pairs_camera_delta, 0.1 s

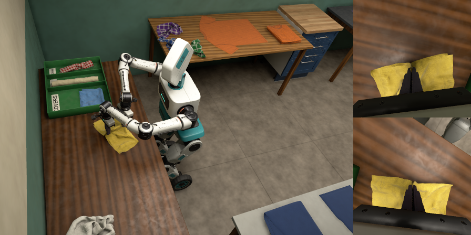R -376 51 1975, -21 70 69, 63 63 -45, 3. L -470 101 1911, -13 65 75, -63 -64 45, 3. Base. Camera 1606, 12 -66 -74

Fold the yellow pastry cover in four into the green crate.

R: position x=+1 y=-15 z=-16 rotation rx=+0.1 ry=-0.3 rz=-0.4 grip=+1 | L: position x=+1 y=-15 z=-18 rotation rx=+0.5 ry=-0.2 rz=-1.1 grip=-3 | base forward=+0 left=+0 turn_left=+0.0
